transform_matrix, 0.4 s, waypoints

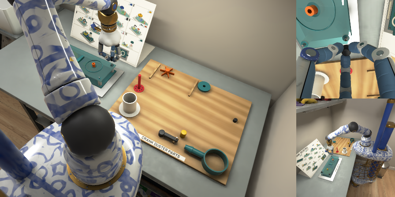R 492 256 106, 0 -1 -100, 78 -62 1, 12, tips 0 -13 146, 13 7 146, -13 7 147. Base. Camera -104 -200 785, 56 24 -79, 48 -87 7
matrix: 0.621 0.784 0.000 0.492 0.784 -0.621 -0.010 0.256 -0.008 0.006 -1.000 0.106; gripper: 0.012; thumb: 0.000 -0.013 0.146; index: 0.013 0.007 0.146; middle: -0.013 0.007 0.147
base: 0.000 0.000 0.000

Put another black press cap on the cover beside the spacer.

matrix: 0.621 0.783 -0.001 0.492 0.783 -0.621 -0.005 0.257 -0.004 0.003 -1.000 0.093; gripper: 0.000; thumb: 0.000 -0.010 0.145; index: 0.007 0.005 0.144; middle: -0.007 0.005 0.144
